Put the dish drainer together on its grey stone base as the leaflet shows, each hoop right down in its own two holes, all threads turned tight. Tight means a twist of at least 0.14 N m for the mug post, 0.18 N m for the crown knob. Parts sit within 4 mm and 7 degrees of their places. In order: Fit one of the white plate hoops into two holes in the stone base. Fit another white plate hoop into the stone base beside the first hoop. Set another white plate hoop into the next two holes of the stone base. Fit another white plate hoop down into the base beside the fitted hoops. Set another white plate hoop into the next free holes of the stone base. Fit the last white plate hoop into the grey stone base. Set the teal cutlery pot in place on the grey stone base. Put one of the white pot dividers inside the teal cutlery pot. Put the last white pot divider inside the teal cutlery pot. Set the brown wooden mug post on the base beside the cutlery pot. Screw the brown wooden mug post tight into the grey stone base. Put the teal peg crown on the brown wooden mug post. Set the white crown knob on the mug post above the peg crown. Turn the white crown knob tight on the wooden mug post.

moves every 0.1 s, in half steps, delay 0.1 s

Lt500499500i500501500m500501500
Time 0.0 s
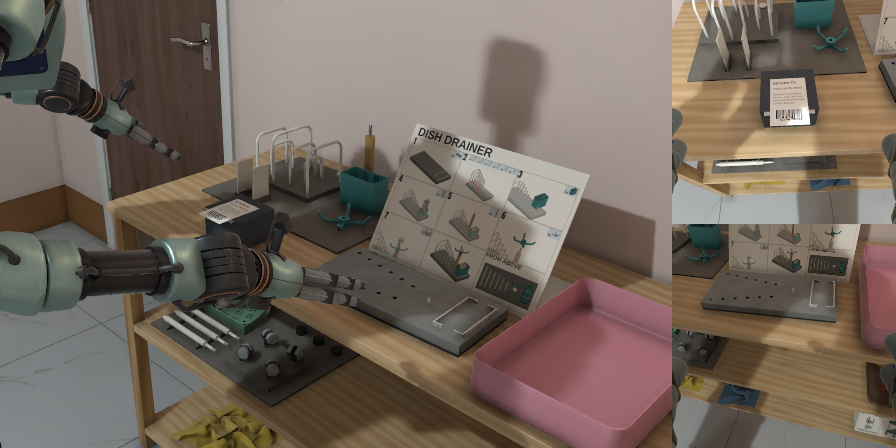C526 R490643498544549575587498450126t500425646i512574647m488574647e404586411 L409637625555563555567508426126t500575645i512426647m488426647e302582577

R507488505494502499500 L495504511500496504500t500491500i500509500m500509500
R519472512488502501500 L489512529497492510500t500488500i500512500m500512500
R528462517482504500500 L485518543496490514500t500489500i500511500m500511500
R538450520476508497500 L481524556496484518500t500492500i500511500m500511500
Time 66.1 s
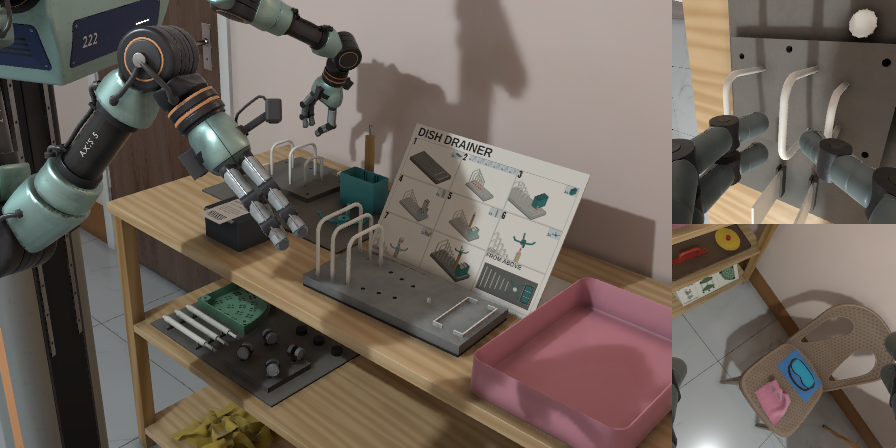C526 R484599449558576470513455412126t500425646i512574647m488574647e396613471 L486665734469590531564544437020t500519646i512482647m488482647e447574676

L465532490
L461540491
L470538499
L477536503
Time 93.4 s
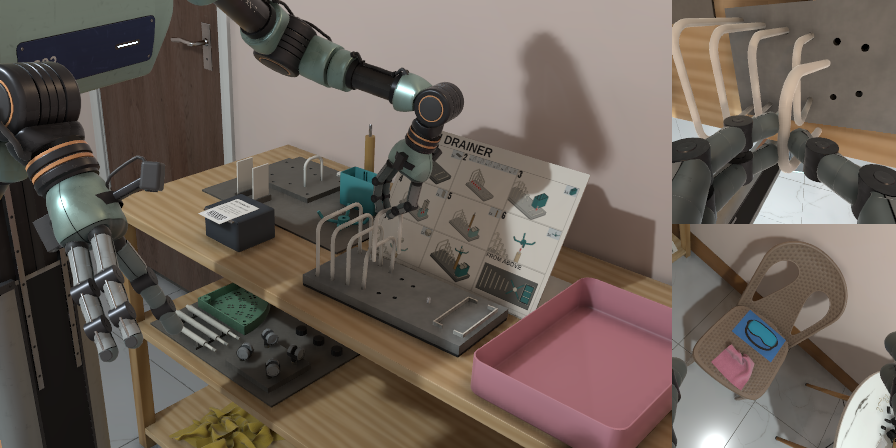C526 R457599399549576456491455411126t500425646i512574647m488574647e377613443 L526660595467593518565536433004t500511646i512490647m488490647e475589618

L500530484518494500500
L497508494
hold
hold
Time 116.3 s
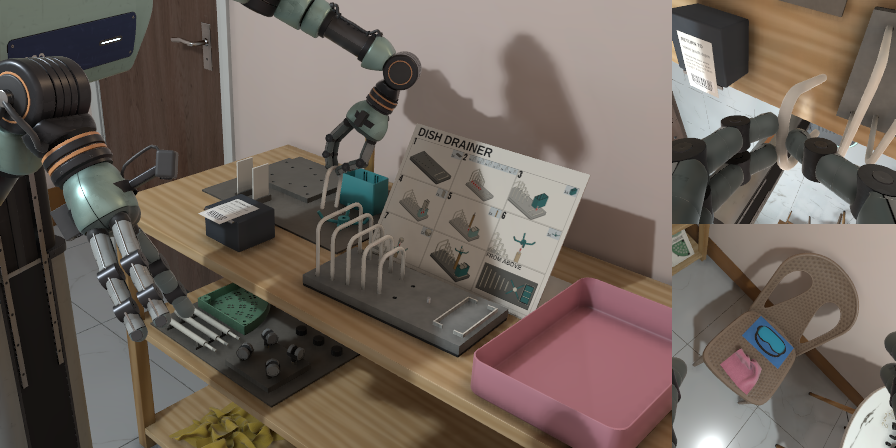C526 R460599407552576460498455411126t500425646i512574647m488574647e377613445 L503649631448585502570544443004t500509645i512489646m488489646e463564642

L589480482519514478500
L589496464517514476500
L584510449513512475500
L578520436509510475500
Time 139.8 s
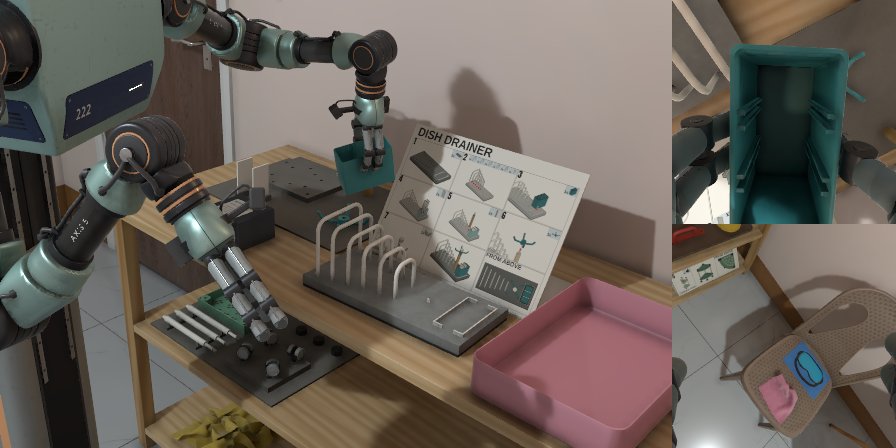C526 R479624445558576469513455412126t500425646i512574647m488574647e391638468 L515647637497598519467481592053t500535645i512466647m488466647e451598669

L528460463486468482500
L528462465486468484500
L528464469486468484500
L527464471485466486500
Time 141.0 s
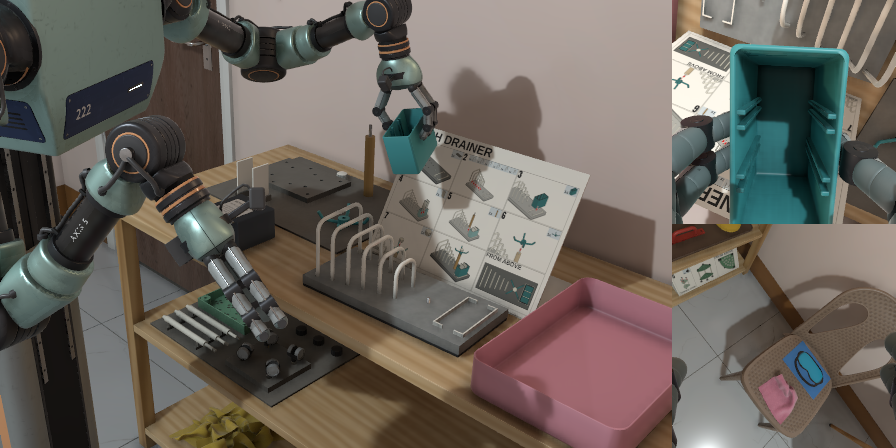C526 R479624445558576469513455412126t500425646i512574647m488574647e391638468 L536627618522597493413523543053t500535645i512466647m488466647e461602661

L522484484485466492500
L522488484483466494500
L522492484483466494500
L522494486485466494500
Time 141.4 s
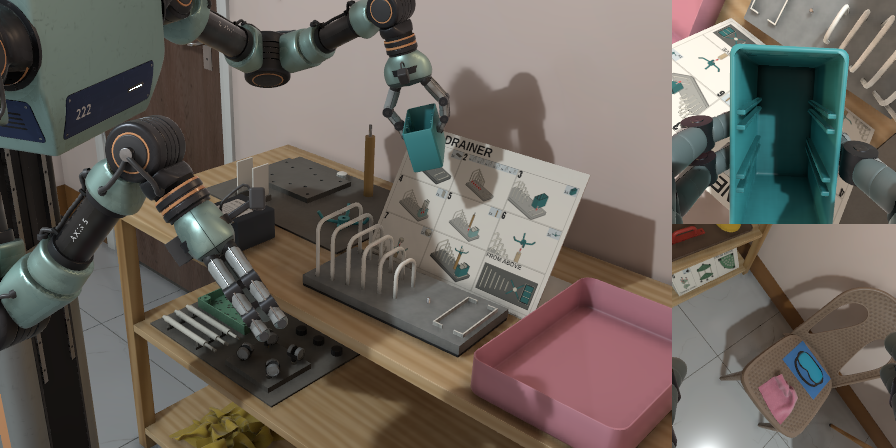C526 R479624445558576469513455412126t500425646i512574647m488574647e391638468 L542624614530595488406531516053t500535645i512466647m488466647e463603658

L519496488485466494500
L517500488485464494500
L515506488484464496500
L515508488484464498500
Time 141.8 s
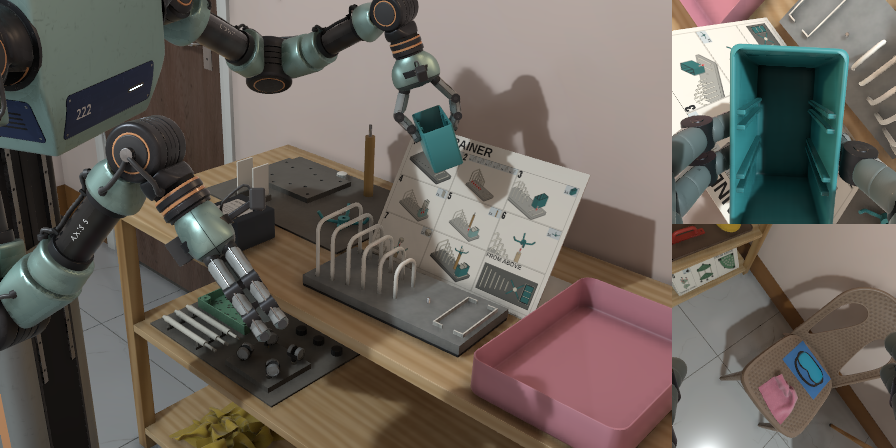C526 R479624445558576470513455412126t500425646i512574647m488574647e391638468 L547624612537592486407535488053t500535645i512466647m488466647e464606656

L515510488486464498500
L512514487486466498500
L510518487486466498500
L507520489486464498500
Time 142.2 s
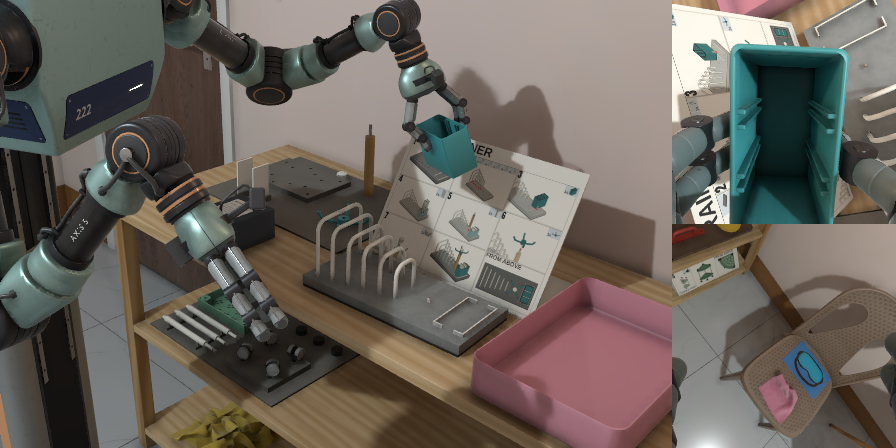C526 R479624445558576469513455412126t500425646i512574647m488574647e391638468 L551627609541590486414533460053t500535645i512466647m488466647e464610651

L507524489486464498500
L505526489488464501500
L504528486488462503500
L502528484488464503500
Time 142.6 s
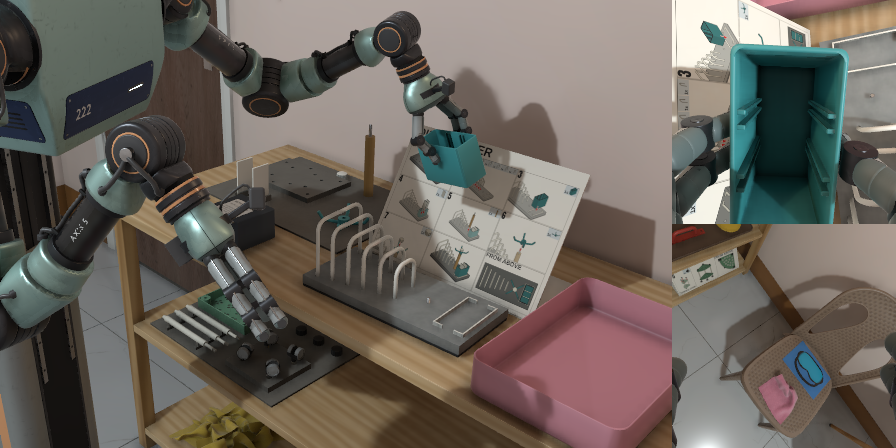C526 R479624445558576469512455412126t500425646i512574647m488574647e391638468 L553632607545589488428528436053t500535645i512466647m488466647e463616646

L500528484488464501500
L498530484488462501500
L496532483490464503500
L496532481489464505500
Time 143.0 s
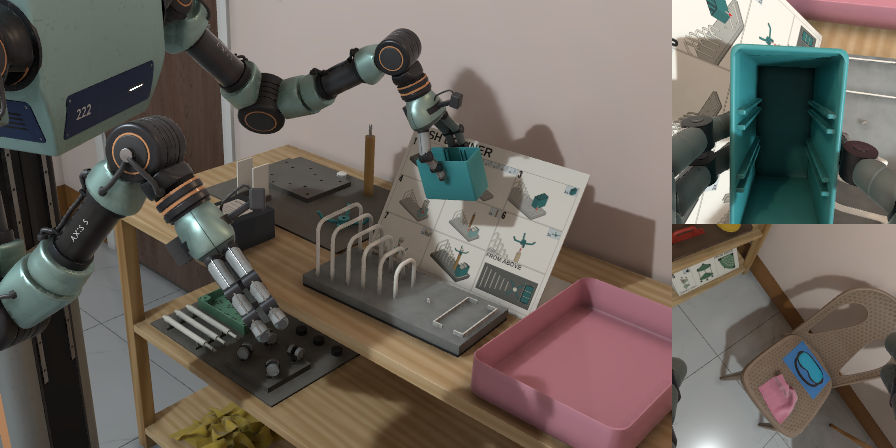C526 R479624445558576470513455412126t500425646i512574647m488574647e391638468 L554639604546589493449519416053t500535645i512466647m488466647e462622639

L496532479489464505500
L495532477489462505500
L493532477491464505500
L491532475491464505500
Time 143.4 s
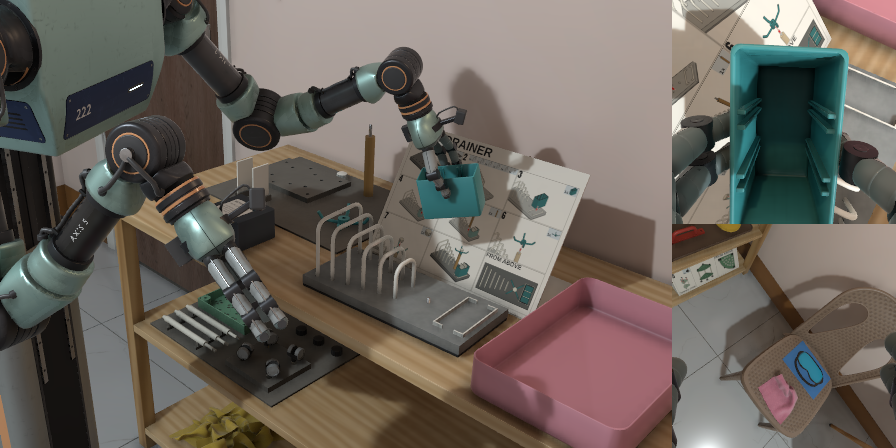C526 R479624445558576469513455412126t500425646i512574647m488574647e391638468 L553647600543590498473511404053t500535645i512466647m488466647e461627629

L493528473491464505500
L493530471491462507500
L491530469491462509500
L492530467491464509500
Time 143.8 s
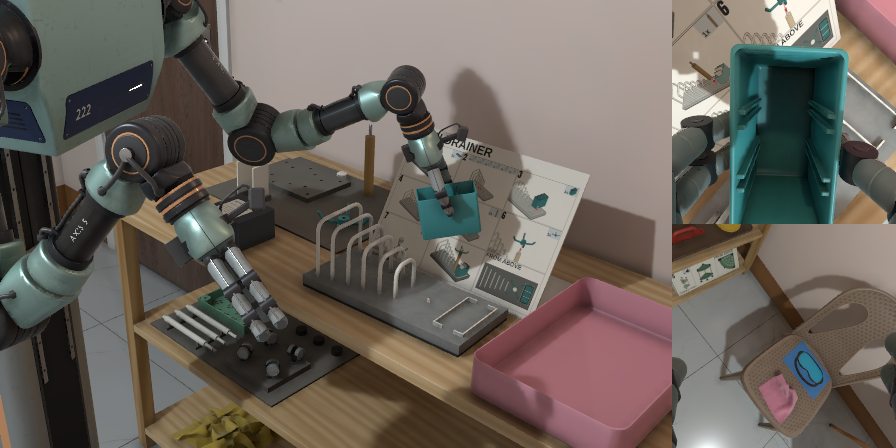C526 R479624445558576469512455412126t500425646i512574647m488574647e391638468 L552654594539592503500503400053t500535645i512466647m488466647e460630618

L494528463493464507500
L494528463495464507500
L494528461495462507500
L498528462493462507500
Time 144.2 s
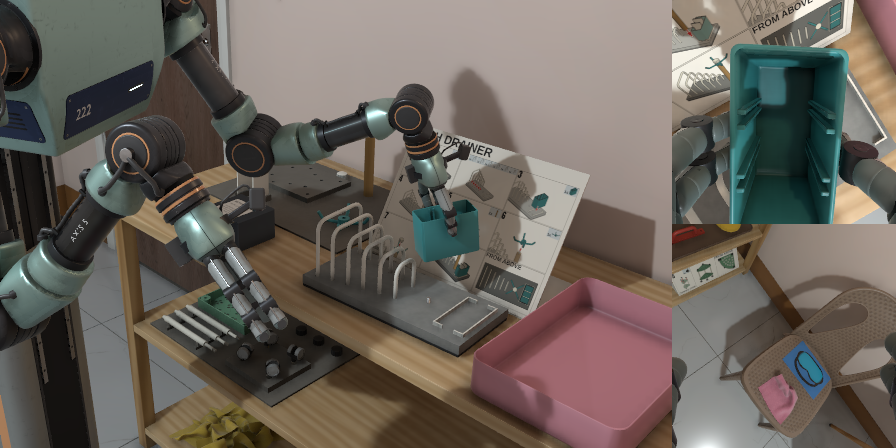C526 R479624445558576469512455412126t500425646i512574647m488574647e391638468 L551661586531595507527499404053t500535645i512466647m488466647e461631606

L501530460495462509500
L502530462495462509500
L502532464497464508500
L504534468497464506500
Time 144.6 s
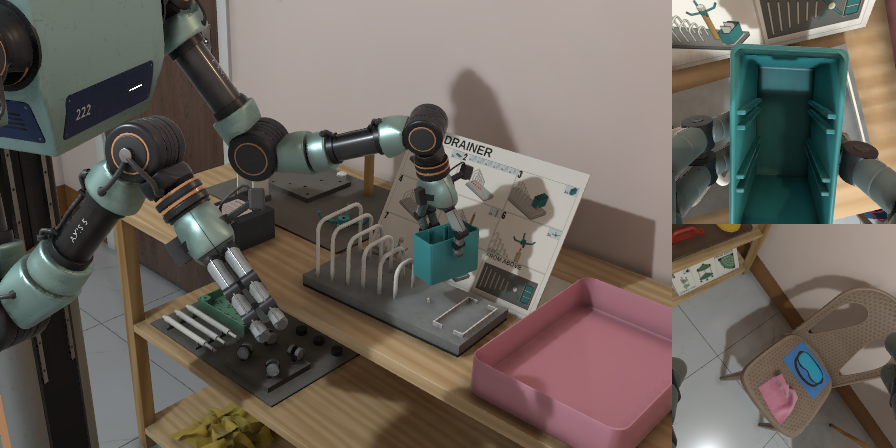C526 R479624444558576470512455412126t500425646i512574647m488574647e391638468 L551668578522597511553498415053t500535645i512466647m488466647e464629596

L507532475497464506500
L506528481497468506500
L503516488498482502500
L498504496500494500500
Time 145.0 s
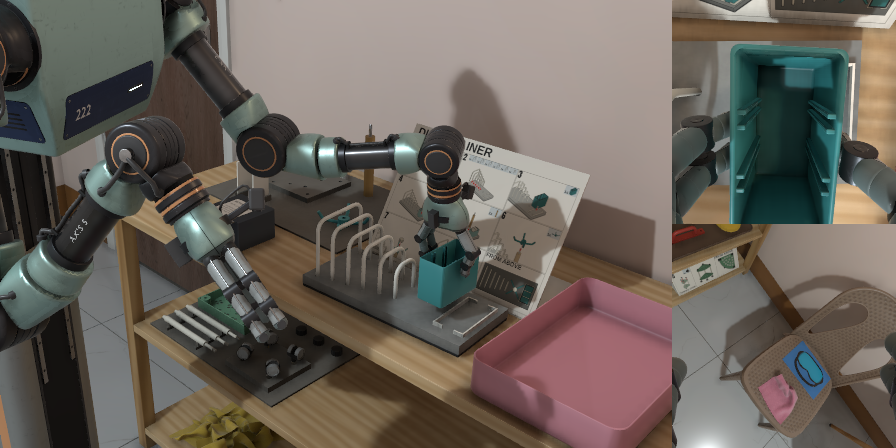C526 R479624444558576470512455412126t500425646i512574647m488574647e391638468 L553676572513598515573500432053t500535645i512466647m488466647e469624589

hold
hold
hold
hold
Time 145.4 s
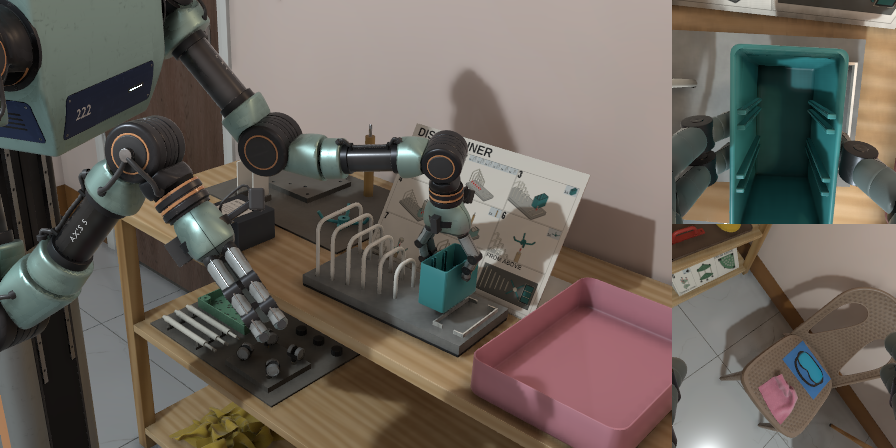C526 R479624444558576470512455412126t500425646i512574647m488574647e391638468 L553677571513598515575500434053t500535645i512466647m488466647e470624589

L500498504
L501498506
hold
L498498502498500500500
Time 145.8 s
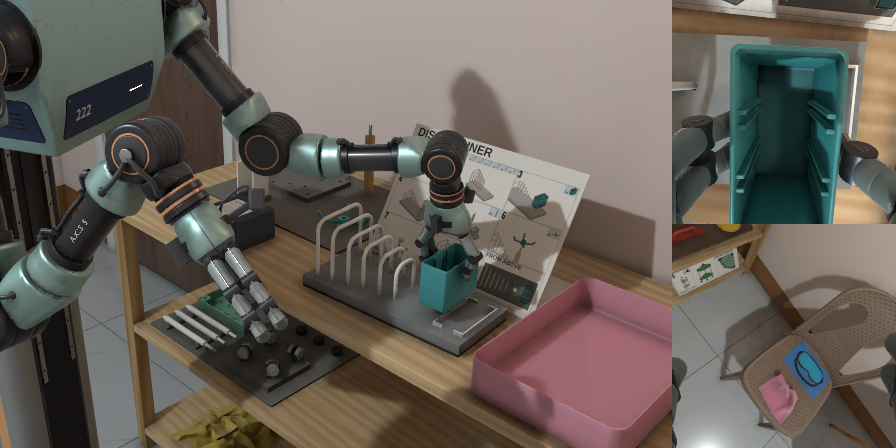C526 R479624444558576470513455412126t500425646i512574647m488574647e391638468 L553677572513598515575500434053t500535645i512466647m488466647e470624589

L498498500
hold
L507498495496500498500
L522502484491500495500
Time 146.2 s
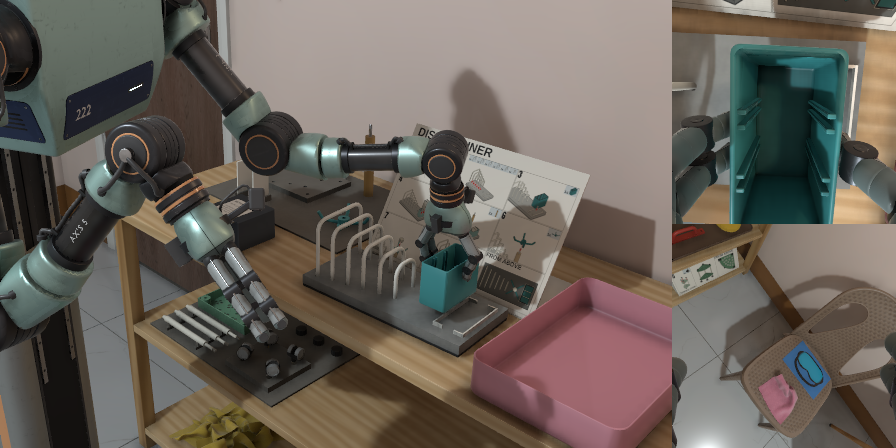C526 R479624444558576470512455412126t500425646i512574647m488574647e391638468 L553677572513598514575499434053t500535645i512466647m488466647e470624589

L535504478489498495500
L537506476487498494500
L528508483489500495500
L511510491
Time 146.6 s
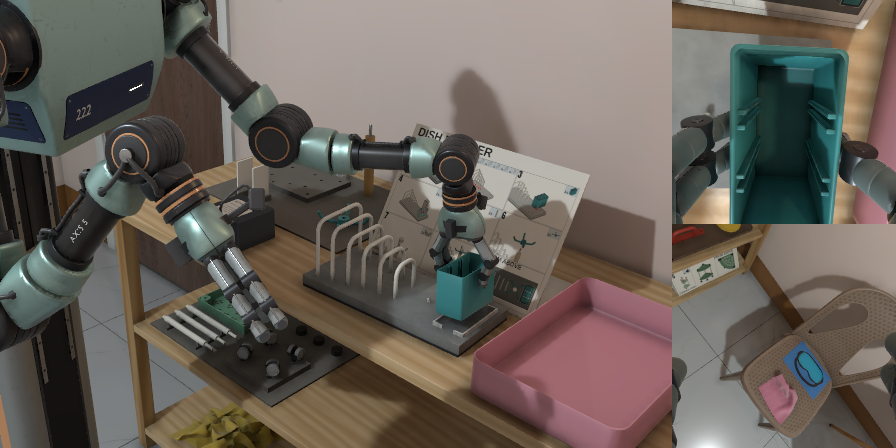C526 R479624444558576470513455412126t500425646i512574647m488574647e391638468 L560679567516598506575491435053t500535645i512466647m488466647e474620589

L500510500
L496510502
L497508508
L496504514
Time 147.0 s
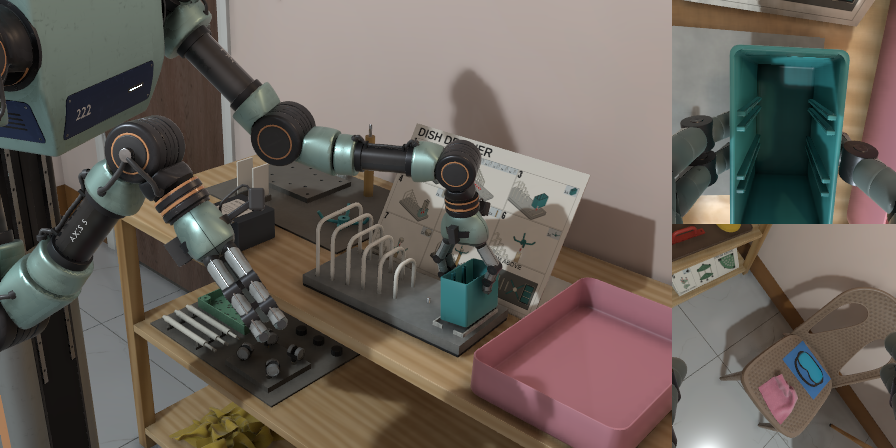C526 R479624444558576470512455412126t500425646i512574647m488574647e391638468 L561681566517598504575489435053t500535645i512466647m488466647e475618589

L498504514504500500500
L500508504512500503500
L501512492515500506500
L503514490515500506500
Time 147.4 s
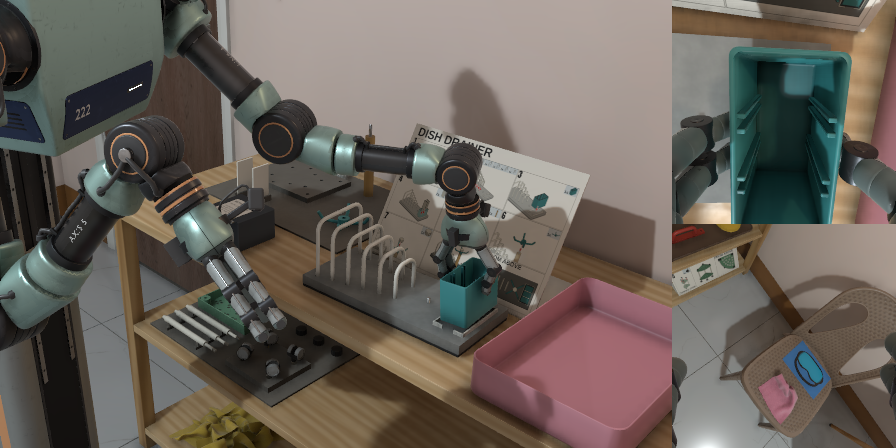C526 R479624444558576470512455412126t500425646i512574647m488574647e391638468 L562683567516598510575494434053t500536645i512466646m488466647e476617588

L501510494509500505500
L498508498
hold
hold
